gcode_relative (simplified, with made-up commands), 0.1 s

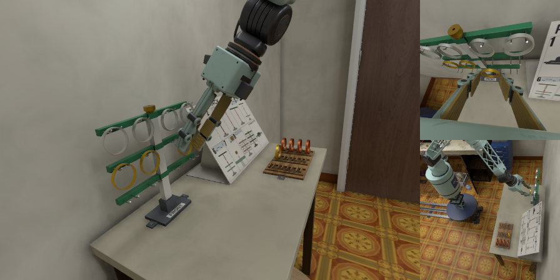R 979 -139 208, 52 27 -81, -1 -94 -33, 59. Camera 622 303 404, 53 -78 -33, -84 -53 -10

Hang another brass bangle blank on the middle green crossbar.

G91 G1 X0.0 Y0.0 Z0.0 A0.0 B0.0 C0.0 S49.3
